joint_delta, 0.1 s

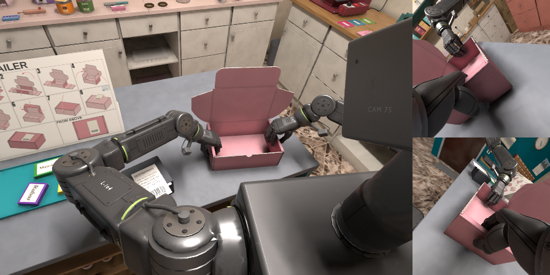R joints 57 52 -67 101 100 -60 -48, 477 -133 55, 1 8 -100, 8 99 8, 5, tips 13 30 104, 18 47 105, 4 49 105, -10 50 102, -23 52 91. L joints 63 48 -81 101 95 -48 -43, 477 97 18, 5 -6 -100, -10 99 -6, 5, tips 13 -30 104, 18 -47 104, 3 -50 104, -11 -51 102, -24 -55 91. Torso joints 736. Base. Camera -29 213 685, 65 -12 -75, -13 -99 5

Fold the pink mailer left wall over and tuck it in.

R500500500500500501501495t500502500i500499500m500499500r500499500l500499500 L498499501497507498496495t500498500i500501500m500501499r500500499l500500500 B500500500
